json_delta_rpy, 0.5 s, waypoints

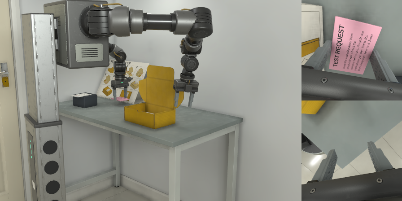R 512 -176 146, -4 17 -98, 96 -28 -9, 60. L 523 562 48, 0 0 -100, -98 -18 0, 74. Base. Camera -463 -1555 525, 49 85 -21, 87 -50 0

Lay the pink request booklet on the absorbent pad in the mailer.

{"right": {"position": {"x": -0.7, "y": -0.5, "z": 0.3}, "rotation": {"roll": 0.1, "pitch": 0.0, "yaw": 0.0}}, "left": {"position": {"x": -66.3, "y": -166.8, "z": 46.8}, "rotation": {"roll": -0.2, "pitch": 0.2, "yaw": 1.2}, "grip": 0.63}, "base": {"forward": -0.1, "left": 0.0, "turn_left": 0.0}}
